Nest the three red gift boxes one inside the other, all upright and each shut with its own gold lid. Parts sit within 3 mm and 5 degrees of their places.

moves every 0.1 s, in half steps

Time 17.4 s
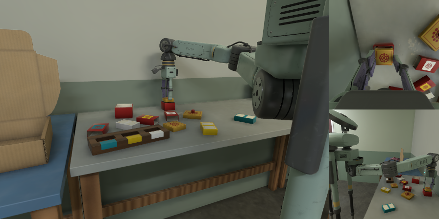C514 R505543493500600500536500407045e575497437

R497518500
R500514500
R502510501
R502506501
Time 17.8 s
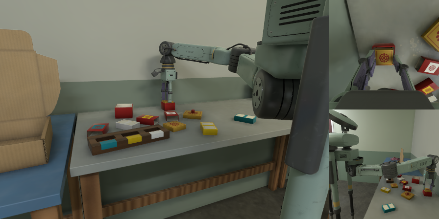C514 R504547493500600500536500407045e575499438

hold
hold
hold
R500500500500500500503
hold
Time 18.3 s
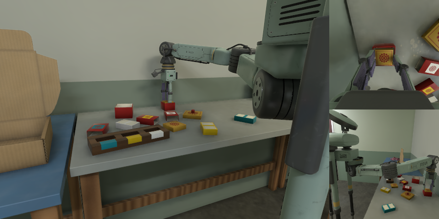C514 R504547493500600500536500407047e575499438

hold
hold
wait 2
R500492500
R500484500500500500477
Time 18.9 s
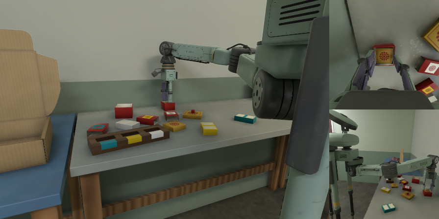C514 R504546493500600500536500407048e575499438

R500482500
R500486500
hold
hold
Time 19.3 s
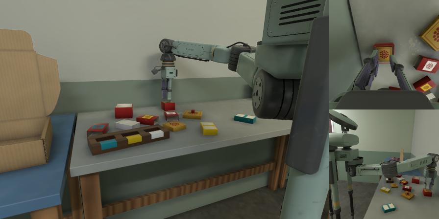C514 R504544493500600500536500407025e574497437

hold
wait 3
R500512500500498500500
R500524500500494500500
R502526501
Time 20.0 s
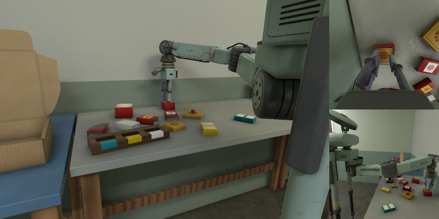C514 R504546493500600500538500407025e575498438

R500518500500498500506
R501510498
hold
hold
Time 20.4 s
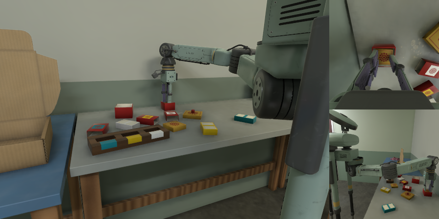C514 R504548493500600500539500408030e575499438

hold
R500494500
R500484500
R499466502
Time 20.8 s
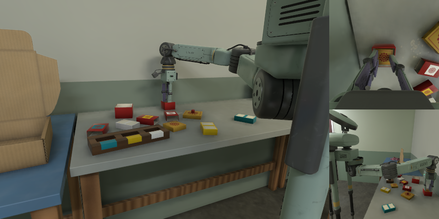C514 R505547493500600500539500408030e575499438

R500458500
R500470500
R500490500
hold
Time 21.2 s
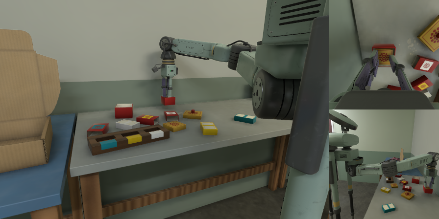C514 R504541493500600500539500408030e574496437

R500500500
hold
R494490495500502500500
R482480487500504500500
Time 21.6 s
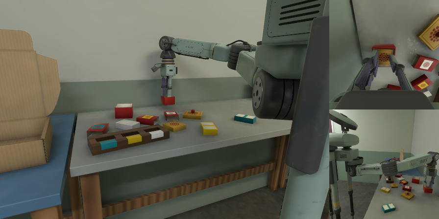C514 R504540492500600500538500407030e574496437

R462474473500508500500
R446474462500510500500
R429476451500512500500
R417478443500512500500
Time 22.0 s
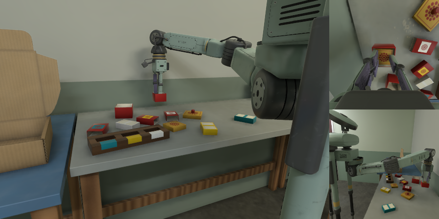C514 R491535484500600500530500405030e568492437

R409480437500514500500
R408484435500514500500
R406488434500514500500
R407492437500514500500
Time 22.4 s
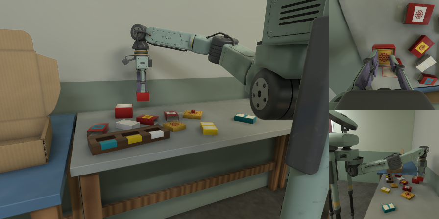C514 R472531470500600500521500402030e555490435

R416494442499514502500
R426498448499512502500
R446504462500508500500
R462508473500506500500
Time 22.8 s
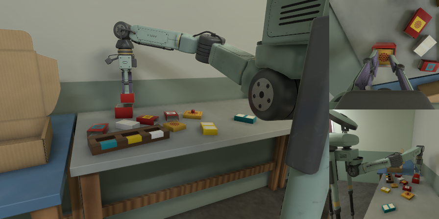C514 R457532460501600500513500401030e542489433

R478508486
R491504495
hold
hold
hold
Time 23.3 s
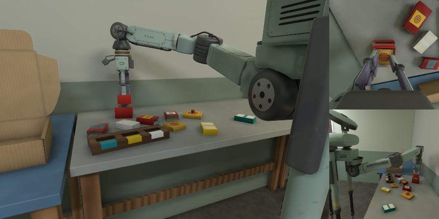C514 R455532459500600500512500401030e540489432

R497514500500502500500
R494530500
R494542500
R497546500
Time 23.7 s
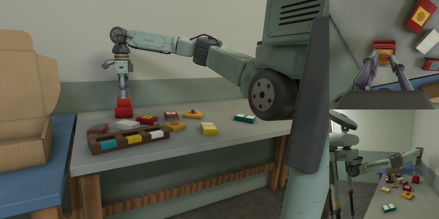C514 R455536459500600500511500401030e540492433

R500546500
R500540500
R500532500
R500522500
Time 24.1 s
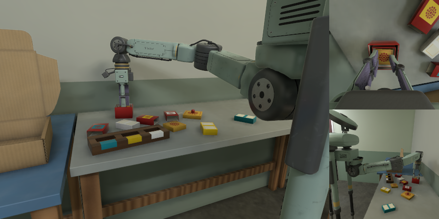C514 R454546459500600500511500401030e541496434

R500510500
hold
hold
R500502500500500500494
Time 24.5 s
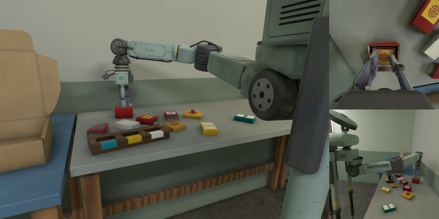C514 R454548459500600500511500401030e541496434

hold
hold
hold
R499494502
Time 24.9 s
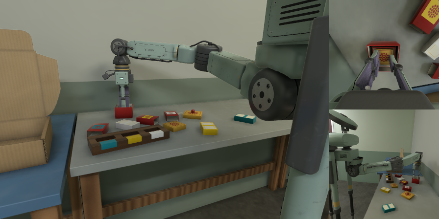C514 R454548459500600500511500401025e541496435

R500484500
R500470500
R500458500
R500462500
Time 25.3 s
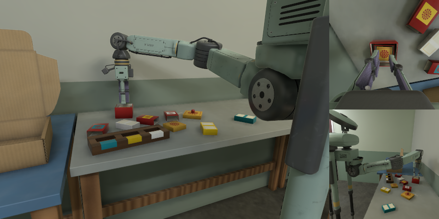C514 R454541459500600500511500401025e540494434

R500482500
R500496500
hold
hold
R520496486500494500540
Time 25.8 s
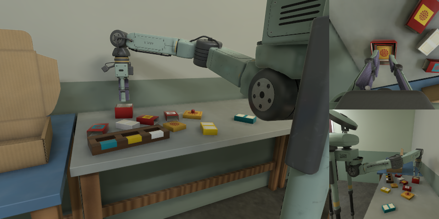C514 R455539459500600500511500401025e540493433

R541494470500488500540
R567496455500482500540e582500517
R582502443500478500540
R587508437500476500536
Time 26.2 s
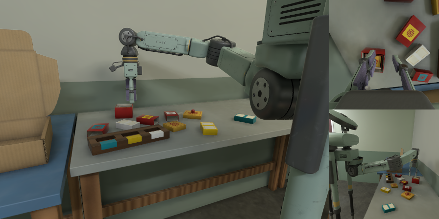C514 R467539450500600501523501403049e555492436

R591510435497474500500
R590512437496474499500
R591516435497474497500
R589518434498476499500
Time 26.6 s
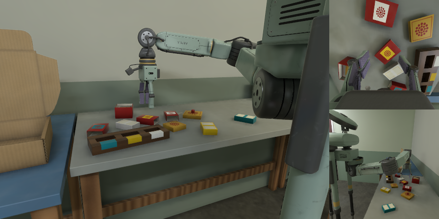C514 R486541437499600501541501409076e576493436

R589518434498476499500
R590520437498476499500
R583522442498476499500
R564522455497480497500
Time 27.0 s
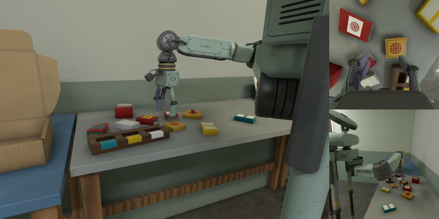C514 R504546424499600501556502417076e594496433

R543520468497486497500
R521514484
hold
R500500500
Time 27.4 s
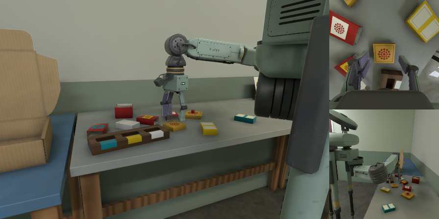C514 R510548420500600500561500421076e599499431

hold
R500502500500500500500
R502514501
R503528500
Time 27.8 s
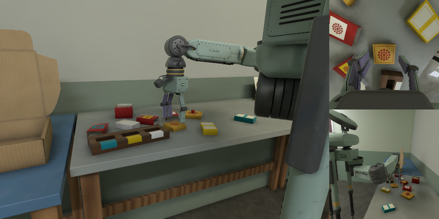C514 R510550420500600500561500421076e599499432

R502528501
R500522500
R500512500
hold
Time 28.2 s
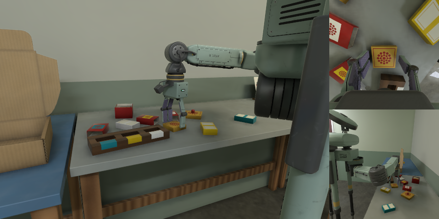C514 R510554420500600500561500421076e599501432

hold
R500500500500500500484
hold
hold
hold
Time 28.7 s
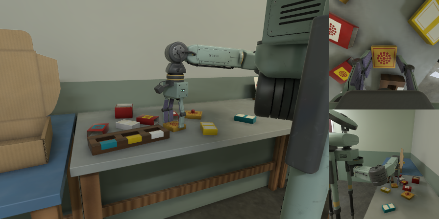C514 R510554420500600500561500421062e599501432

hold
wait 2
R500492500
R500482500
R500466500
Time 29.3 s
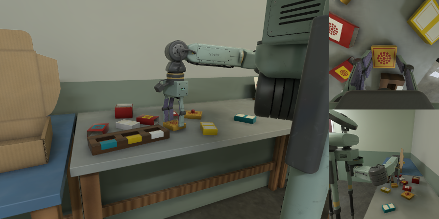C514 R510553420500600500561500421062e599501432

R500460500
R500472500
R500490500
hold
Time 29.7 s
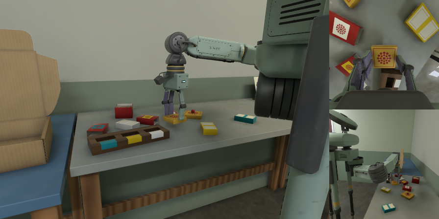C514 R510547420500600500561500421062e599498431

hold
R485488511500488500500
R469476524500474500500
R448472540500466500500
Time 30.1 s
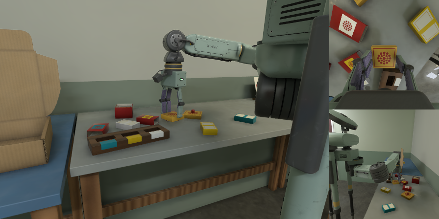C514 R508545421500600500565500424062e596497432

R433474551500464500500e434470513
R425480557500464500500e430470512
R421482559502464501500e423486514
R421486559502464501500e423498514
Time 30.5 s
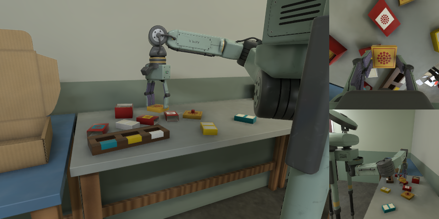C514 R492539433500600499585500447062e581494436

R421488559502464501500e420502511
R421490559502462501500
R423494561502462501500
R423494561503464500500
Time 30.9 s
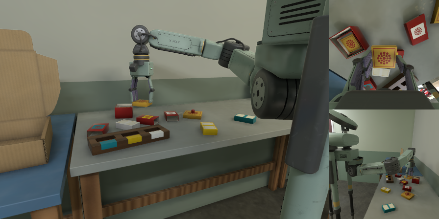C514 R475537446500600499596500472062e563494437

R421494559503464500500
R424498556503464503500
R430502556503464503500
R444506544502468501500
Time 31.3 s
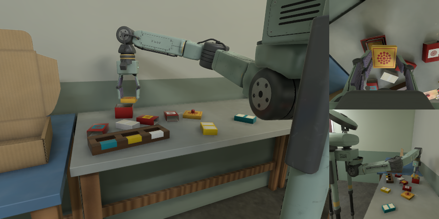C514 R460536458500600499600500498062e545495435

R459510530502472501500
R480508517502484501500
hold
hold
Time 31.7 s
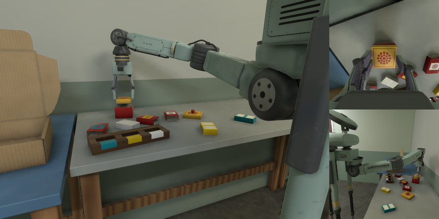C514 R454538462500600499599500511062e537496433

R500500500503500500500
hold
R500500497
R501506493
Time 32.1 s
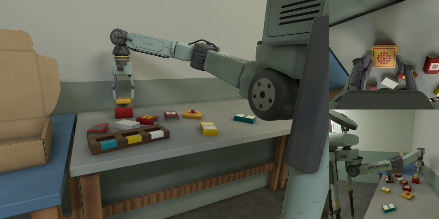C514 R454538462500600500599500511062e538496433

R503512487
R504518485
R503520487
R502520494
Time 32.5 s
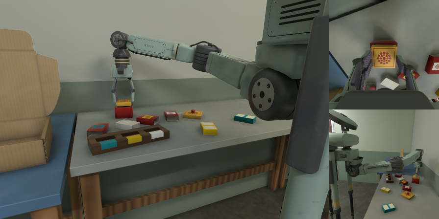C514 R455541459500600500599500511062e540497435

R500518497
R500514500
R499512502499500502500
hold
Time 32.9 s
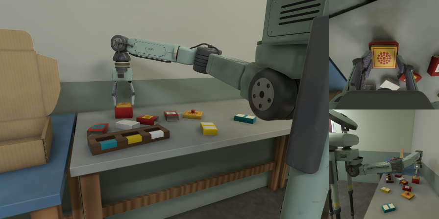C514 R455544459500600500599500511062e541499435

hold
hold
hold
R498500499500500500503
hold
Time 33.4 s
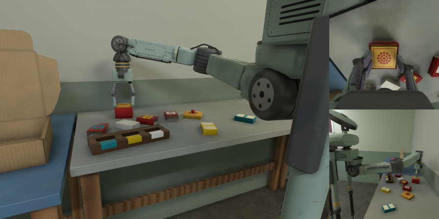C514 R455545459500600500599500511063e541499435

R500500500
hold
hold
hold
R521488500500504500527
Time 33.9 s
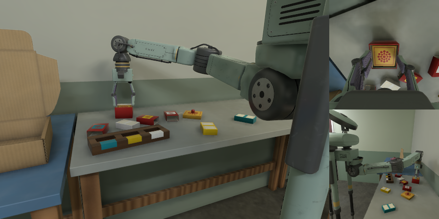C514 R455545459500600500599500511065e541499435

R547478500500508500500
R580476502500510500500
R598484502500512500500
R607490501498514499500
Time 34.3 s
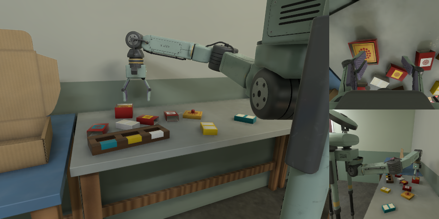C514 R469541459499600501600501504089e556497438

R611494499498516499500
R612496500498516499500e611486492
R612500500498516499500e609476482
R612504500498514499500e606482477
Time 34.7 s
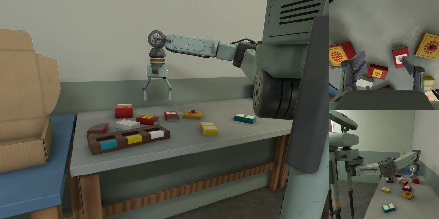C514 R495540459499600501600501491092e579494436

R615508500498514499500
R612510500498516499500
R611514502498516499500
R605520502498514499500
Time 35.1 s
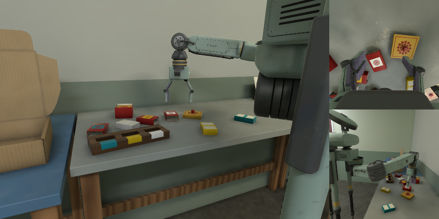C514 R519542459499600501598501481092e601495430

R598526502498514499500
R571532500498510499500
R545532499498508499500
R518520500
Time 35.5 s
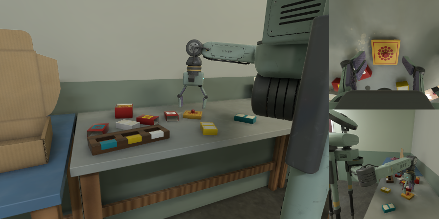C514 R532549459499600500596500473092e614499423

hold
R500500500
hold
R500504500
R502518501
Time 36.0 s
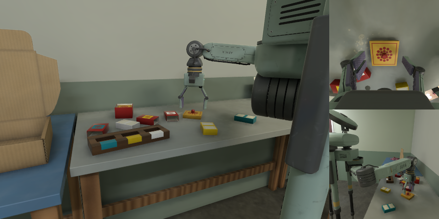C514 R533549460500600500596500473092e615499423

R502532501
R502534501
R500526500
R500516500
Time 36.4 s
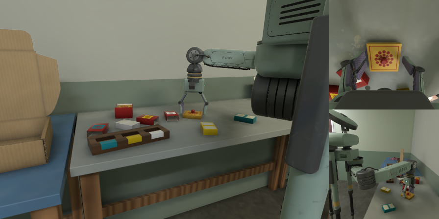C514 R533556460500600500596500473092e615502423

hold
hold
R500498500500500500485
hold
hold
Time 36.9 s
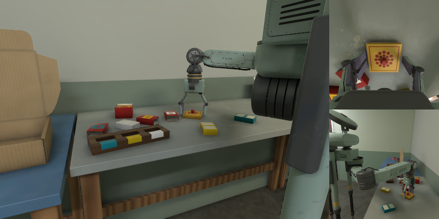C514 R533556460500600500596500473088e615503423

hold
hold
hold
hold
R500492500
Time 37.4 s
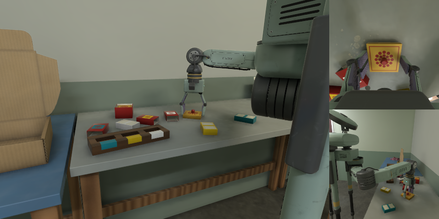C514 R533556460500600500596500473079e615503423

R500482500
R500466500
R500460500
R500472500
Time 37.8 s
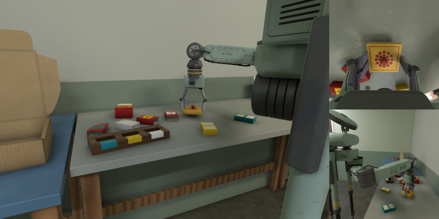C514 R533551460500600500596500473079e615500423

hold
hold
hold
hold
R480486502500496500500
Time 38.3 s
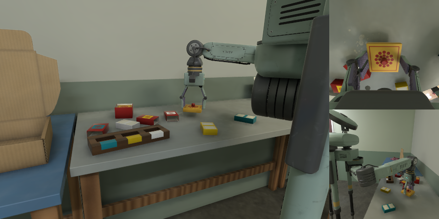C514 R533549460500600500596500473079e615499423

R455474504500492500500
R425470502500490500500
R405474504500488500500
R391476505502484501500
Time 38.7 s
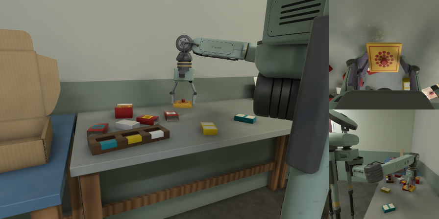C514 R519543460500600499598500480079e602496429

R391482505502484501500
R394484505502486501500
R391486505500486500500
R391488505500486500500
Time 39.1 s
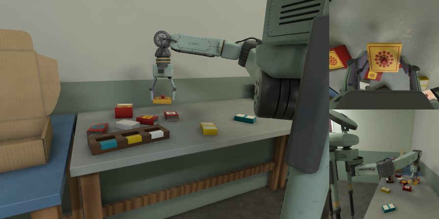C514 R496539462500600499600500491079e581493436

R391490505502484501500
R391492505502484501500
R388492505502484501500
R394496505502486501500
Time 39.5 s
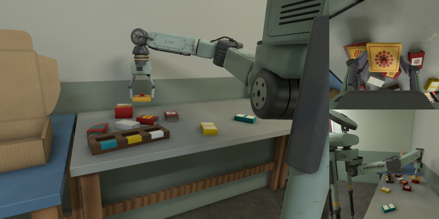C514 R472537463500600499600500503079e557493437

R401500506502486501500
R422504505502490501500
R448508503502492501500
R473508504
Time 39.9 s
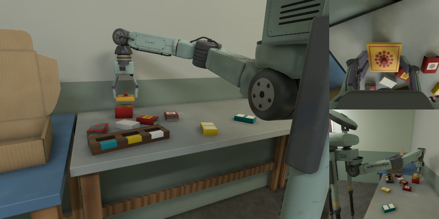C514 R455538463500600499599500511079e538494433

R490504502
hold
R502500501502500501500
hold
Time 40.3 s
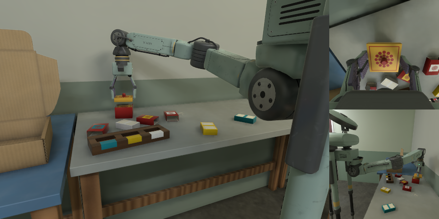C514 R454538463500600500599500512079e537494433

hold
R501504490
R504510480
R504516477
